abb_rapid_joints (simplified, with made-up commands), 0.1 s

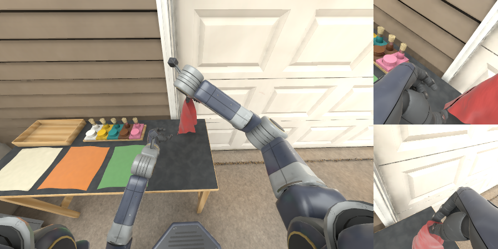R joints 9 78 -60 84 25 -105 110, 610 -32 332, 38 33 -86, 64 -76 0, 0, tips 11 40 125, 17 49 125, 6 45 63, -10 43 56, -22 42 51. L joints 19 0 -38 116 -18 -49 90, 525 80 191, 63 -62 -46, -70 -71 1, 24, tips 15 -20 124, 15 -74 125, 6 -44 74, -10 -41 66, -21 -39 60. Torso joints 609. Base. Camera 114 -3 672, 70 -3 -72, -4 -100 0
T_ROB_R: MoveAbsJ [8.7,77.9,-59.5,84.5,24.8,-105.2,109.5], v10, fine, tool0;
T_ROB_R: g_MoveTo 0.0;
T_ROB_R: Set_thumb [10.5,40.0,125.3];
T_ROB_R: Set_index [17.2,49.0,124.9];
T_ROB_R: Set_middle [6.4,44.9,62.6];
T_ROB_R: Set_ring [-10.1,43.0,56.0];
T_ROB_R: Set_little [-21.9,41.8,50.9];
T_ROB_L: MoveAbsJ [19.5,-0.3,-38.1,115.5,-17.8,-49.4,90.2], v10, fine, tool0;
T_ROB_L: g_MoveTo 24.1;
T_ROB_L: Set_thumb [14.6,-19.8,124.2];
T_ROB_L: Set_index [15.1,-74.1,125.4];
T_ROB_L: Set_middle [6.4,-43.8,73.9];
T_ROB_L: Set_ring [-9.8,-40.6,65.8];
T_ROB_L: Set_little [-21.3,-39.2,59.6];
Set_torso [609.3];
Set_base [0.0,0.0,0.0];

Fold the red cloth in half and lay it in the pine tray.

T_ROB_R: MoveAbsJ [3.3,79.2,-60.1,77.3,21.6,-108.1,115.4], v300, fine, tool0;
T_ROB_R: Set_thumb [16.0,55.8,120.0];
T_ROB_R: Set_index [18.8,37.2,120.4];
T_ROB_R: Set_middle [6.4,44.8,62.9];
T_ROB_R: Set_ring [-10.2,43.2,55.8];
T_ROB_R: Set_little [-21.3,41.2,51.3];
T_ROB_L: MoveAbsJ [12.9,6.0,-43.1,112.0,-33.3,-60.1,108.7], v300, fine, tool0;
T_ROB_L: g_MoveTo 24.2;
T_ROB_L: Set_thumb [14.8,-19.7,124.2];
T_ROB_L: Set_index [15.0,-74.6,125.4];
T_ROB_L: Set_middle [6.3,-43.2,73.3];
T_ROB_L: Set_ring [-9.8,-40.6,65.6];
T_ROB_L: Set_little [-21.0,-39.2,59.7];
Set_base [0.0,0.1,0.0];
